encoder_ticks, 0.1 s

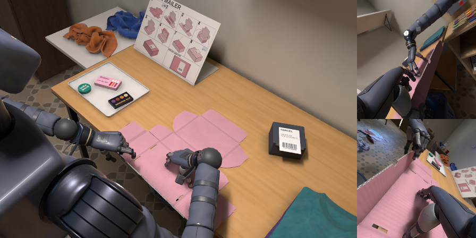R joints 16 24 -25 93 60 -73 -56, 466 -122 794, 2 3 -100, 22 98 3, 96, tips 15 -13 123, 21 106 124, 4 108 125, -13 107 122, -28 104 102. L joints 24 52 -73 119 5 -19 31, 382 56 837, 29 -31 -91, -44 80 -41, 42, tips 15 -8 118, 15 -85 119, 6 -44 75, -10 -40 66, -21 -39 59. Torso joints 752. Base. Camera -72 -449 1752, 58 37 -73, 57 -82 4
2227,2324,1760,3107,2727,1213,1413,96,15,-13,123,21,106,124,4,108,125,-13,107,122,-28,104,102,2326,2645,1216,3405,2109,1834,2401,42,15,-8,118,15,-85,119,6,-44,75,-10,-40,66,-21,-39,59,752,0,0,2048

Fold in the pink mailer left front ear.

2225,2321,1758,3090,2727,1218,1404,90,17,-2,126,21,106,124,3,97,127,-13,107,122,-28,104,102,2434,2680,1115,3377,2167,1906,2340,42,15,-8,118,15,-85,119,6,-44,75,-10,-40,67,-21,-39,59,751,0,0,2048
